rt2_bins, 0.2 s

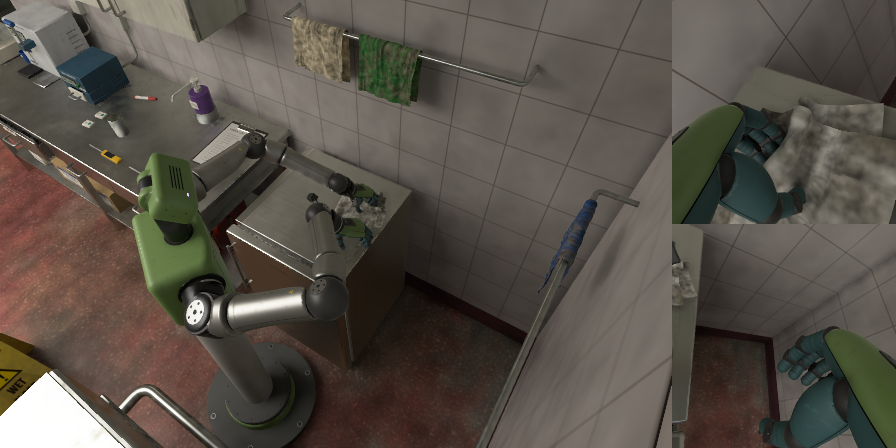R 514 -97 1095, -4 -5 -100, 100 -2 -4, 50, tips 15 14 124, 21 80 125, 4 80 125, -12 80 122, -27 82 109. L 704 184 865, 1 0 -100, -100 -3 -1, 43, tips 15 -21 124, 21 -80 125, 4 -77 125, -12 -72 122, -28 -74 109. Camera 187 -870 2253, 21 59 -78, 90 -43 -8

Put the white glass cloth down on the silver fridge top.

0 128 128 128 128 128 128 120 128 128 128 128 128 128 128 128 128 128 128 128 128 128 128 105 121 128 128 128 128 140 128 128 128 128 128 128 128 128 128 128 128 128 128 128 128
